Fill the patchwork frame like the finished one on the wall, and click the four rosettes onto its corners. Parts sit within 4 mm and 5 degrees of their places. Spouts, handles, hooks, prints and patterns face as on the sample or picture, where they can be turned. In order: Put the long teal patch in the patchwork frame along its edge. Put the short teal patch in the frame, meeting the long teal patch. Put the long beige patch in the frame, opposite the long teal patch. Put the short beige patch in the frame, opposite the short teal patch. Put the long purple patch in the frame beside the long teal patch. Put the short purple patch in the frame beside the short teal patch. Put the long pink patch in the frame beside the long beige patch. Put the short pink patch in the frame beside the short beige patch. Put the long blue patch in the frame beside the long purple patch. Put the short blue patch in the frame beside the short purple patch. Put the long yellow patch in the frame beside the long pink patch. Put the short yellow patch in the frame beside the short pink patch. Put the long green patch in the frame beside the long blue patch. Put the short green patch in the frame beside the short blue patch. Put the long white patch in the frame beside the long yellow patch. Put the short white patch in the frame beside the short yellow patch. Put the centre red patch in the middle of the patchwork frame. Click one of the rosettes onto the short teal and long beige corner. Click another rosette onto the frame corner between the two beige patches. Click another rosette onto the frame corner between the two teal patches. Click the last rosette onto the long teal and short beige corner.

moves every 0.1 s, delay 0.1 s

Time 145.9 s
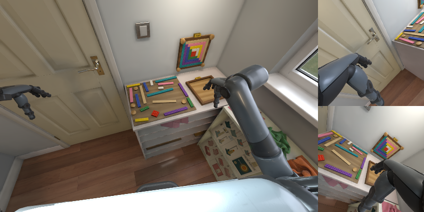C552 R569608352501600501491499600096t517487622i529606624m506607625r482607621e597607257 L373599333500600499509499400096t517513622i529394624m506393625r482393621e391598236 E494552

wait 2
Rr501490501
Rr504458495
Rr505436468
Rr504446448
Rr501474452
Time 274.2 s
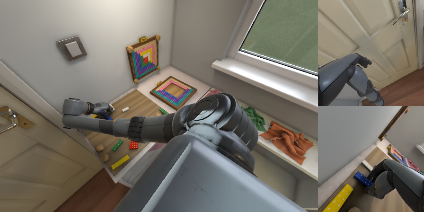C550 R419651362501600499565500576019t517529624i525565625m506564625r487540566e484599306 L340599217501600500576499435096t517513622i529394623m506393625r482393621e420598159 E450551

Rt500504499i500499500m500498499
Rt500508498i500498499m500497498r500500498
Rt501513497i500497499m500495498r500500497
R500498500t501511497
R500490500t501511497i500495499m500494498r500500497
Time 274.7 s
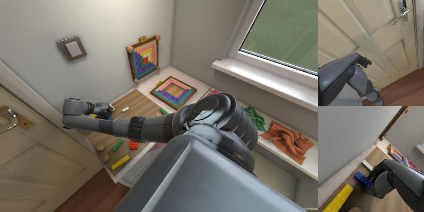C550 R419651362501600499565500576017t517530624i525565625m506564625r487540564e485599306 L340599217501600500576499435096t517513622i529394623m506393625r482393621e420598159 E450551

R502481501500499500500r500500497
R509474506500494500500
R520471513500489500500r500500497
R532478520500485500500
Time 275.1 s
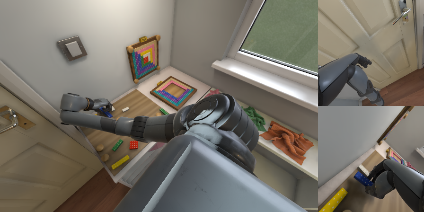C550 R423641365500600500558500581017t517531624i525565625m506564625r487540561e491602309 L340599217501600500576499435096t517513622i529394623m506393625r482393621e420598159 E450551

R540487526499483500500
R544495528499482499500r500501498e550516517
R545498528500482499500
R545500528500482500500
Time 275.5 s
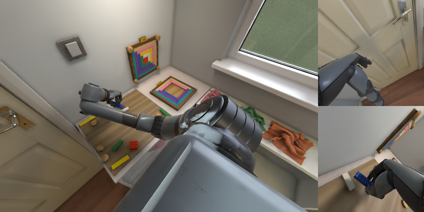C550 R442637376501600500535500594017t517531624i525565625m506564625r487541558e512610315 L340599217501600500576499435096t517513622i529394623m506393625r482393621e420598159 E450551

R545500527500483500500r500501499
R546501526500483500500
R547501525500483500500
R548501524500483500500r500501499e553496504
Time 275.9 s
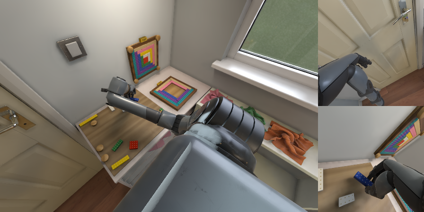C550 R462637388501600500509500600017t517531624i525565625m506564625r487542557e534612317 L340599217501600500576499435096t517513622i529394623m506393625r482393621e420598159 E450551

R548500523500482500500
R549500523500482500500
R549501521500483500500
R549501520500483500500
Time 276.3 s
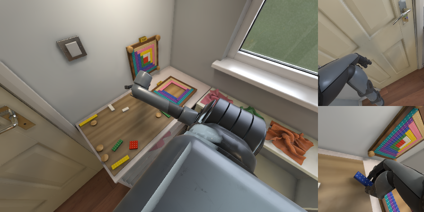C550 R484637397501600501482500598017t517531624i525565625m506564625r486543557e556608316 L340599217501600500576499435096t517513622i529394623m506393625r482393621e420598159 E450551

R550500518500482501500
R551500517500482501500
R551501516500483500500
R551501515500483500500
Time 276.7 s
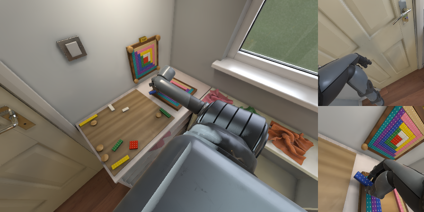C550 R503637403501600501459499591017t517531624i525565625m506564625r486543557e569602313 L340599217501600500576499435096t517513622i529394623m506393625r482393621e420598159 E450551

R552501515500482500500
R552502514500482500500
R551503513500482500500
R548506511500484500500
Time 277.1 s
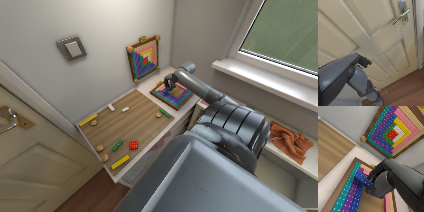C550 R528638410501600502434499575017t517531624i525565625m506564625r486543557e584590312 L340599217501600500576499435096t517513622i529394623m506393625r482393621e420598159 E450551

R541509510500485500500
R526513506500490500500
R511515502500495500500
R502511500
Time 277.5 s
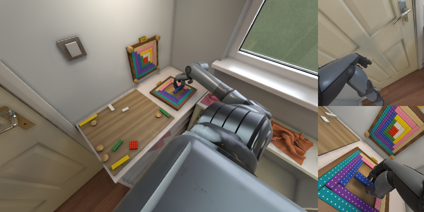C550 R540643412500600502423499564017t517531624i525565625m506564625r486543557e585587313 L340599217501600500576499435096t517513622i529394623m506393625r482393621e419598159 E450551

R500505500
hold
R500501499
hold
hold
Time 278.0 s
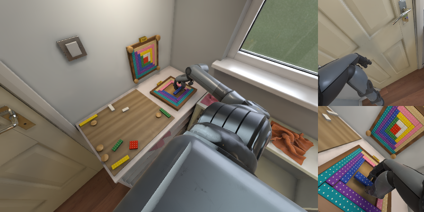C550 R540644413500600502423499564017t517531624i525565625m506564625r486543557e585588313 L340599217501600500576499435096t517513622i529394623m506393625r482393621e420598159 E450551

R500500500500499500500
hold
hold
R499501499499500501500
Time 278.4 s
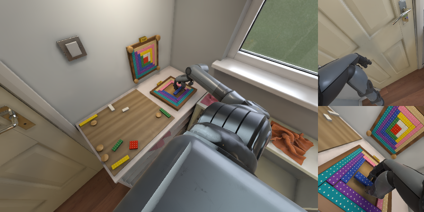C550 R540644412500600502422499563017t517531624i525565625m506564625r486543557e585588313 L340599217501600500576499435096t517513622i529394623m506393625r482393621e420598159 E450551

R499503499
R500504499500499501500
R501503500
R501504500500500500500
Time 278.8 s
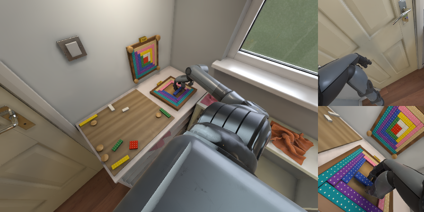C550 R540646412499600501422498562017t517531624i525565625m506564625r486543557e584588313 L340599217501600500576499435096t517513622i529394623m506393625r482393621e420598159 E450551

R500505500
R500506500
R500506500
R500506500
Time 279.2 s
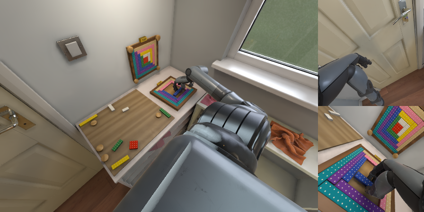C550 R540648412499600501422499563017t517531624i525565625m506564625r486543557e583589313 L340599217501600500576499435096t517513622i529394623m506393625r482393621e420598159 E450551

R500504500t501508498m500496498
Rt500503500i500499500m500498500
Rt500499500i500501500m500501500
Rt500499500i500502500
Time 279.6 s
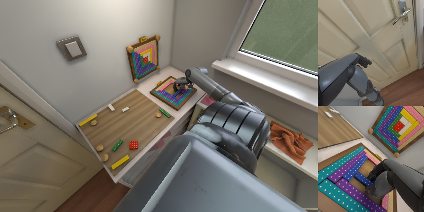C550 R540649412499600501422499563018t517530624i525565625m506564625r486543557e583590313 L340599217501600500576499435096t517513622i529394623m506393625r482393621e420598159 E450551

Rt500498500i500502500m500502500
Rt500498500i500503500m500503500
Rt500497500m500503500
Ri500501500r500499503
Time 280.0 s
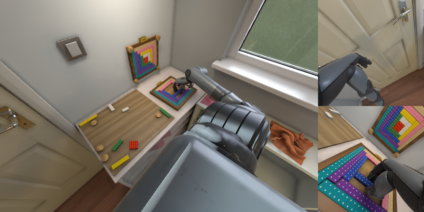C550 R540649412499600501422498563023t517527624i525568625m506567625r486543557e583590313 L340599217501600500576499435096t517513622i529394623m506393625r482393621e420598159 E450551

Rr500499505
Rr500499505
R500500500499500499500r500499506
R499498500496501494500r500499505
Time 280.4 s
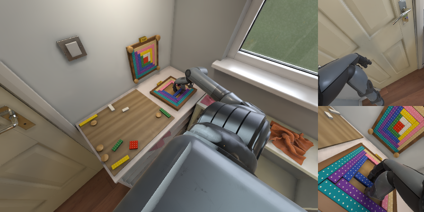C550 R540649412499600501422499563026t517526624i525568625m506568625r487542561e583589314 L340599217501600500576499435096t517513622i529394623m506393625r482393621e420598159 E450551

R498496501492502489500r500499504
R499495501490503487500
R502496499491503487500r500500501
R506497496495502492500r500500501
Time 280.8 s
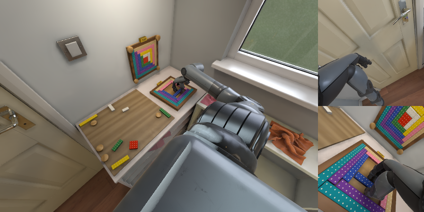C550 R540648412514598489425518564026t517526624i525568625m506568625r487540566e581585321 L340599217501600500576499435096t517513622i529394623m506393625r482393621e420598159 E450551

R508498494
R509500493
R508500493
R506500494
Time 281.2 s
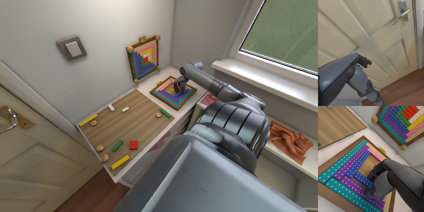C550 R544647409519597486427523564026t517526624i525568625m506568625r487540567e583584319 L340599217501600500576499435096t517513622i529394623m506393625r482393621e419598159 E450551

R504500496
hold
Rm500499499
R499501501m500498499
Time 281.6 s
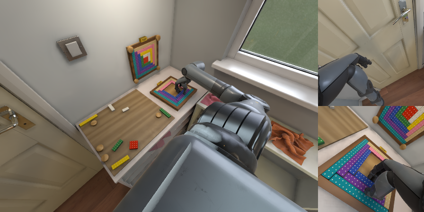C550 R545647408518597486427523564027t517526624i526569625m506569625r487540567e585584318 L340599217501600500576499435096t517513622i529394623m506393625r482393621e420598159 E450551

R497501503i500498499
hold
hold
Ri500501500
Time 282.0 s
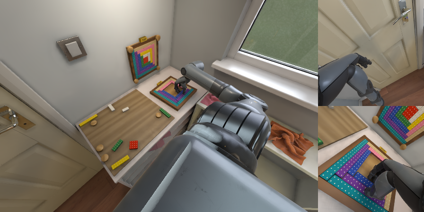C550 R544647409518597486427523564025t517526624i525567624m506568624r487540567e584584319 L340599217501600500576499435096t517513622i529394623m506393625r482393621e420598159 E450551

R500499500
hold
hold
R498492499
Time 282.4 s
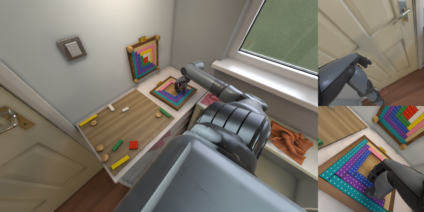C550 R544647409518597486427523564026t517525624i525568624m506568624r487540567e584584319 L340599217501600500576499435096t517513622i529394623m506393625r482393621e420598159 E450551

R494483498
R481482492501501501500
R466485485t500497499i500503500m500503500
R457491481501500501500t500492499i501508500m500509500
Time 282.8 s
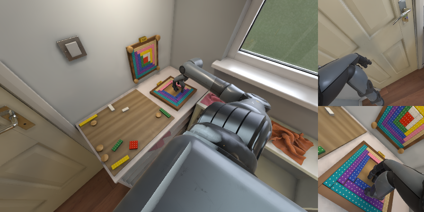C550 R536640406517598487427522565027t517525624i526569624m506568624r487540567e585583318 L339599217501600500576499435096t517513622i529394623m506393625r482393621e419598159 E450551

R453495479501500502500t500489500i501511501m500512501
R451498479501501502500m500509500
R451499479501501502500
R452500479501501502500i500501500
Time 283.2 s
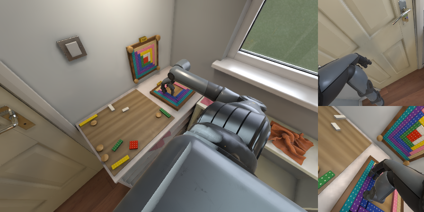C550 R517639398515598488428519566047t517515624i526579625m506579625r487540567e583585318 L340599217501600500576499435096t517513622i529394623m506393625r482393621e420598159 E450551

R452499479502501502500
R451499479502500502500
R451500479501500502500
R452500479501501502500
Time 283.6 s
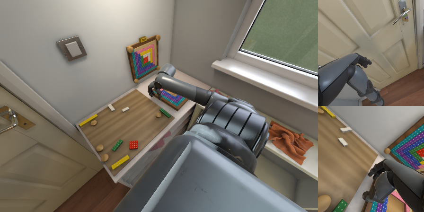C550 R493639388512599490428516567049t517514624i526579625m506579624r487540567e575592321 L340599217501600500576499435096t517513622i529394623m506393625r482393621e420598159 E450551

R452500479502501502500
R452500478
R451499478501500502500
R451499479502500502500
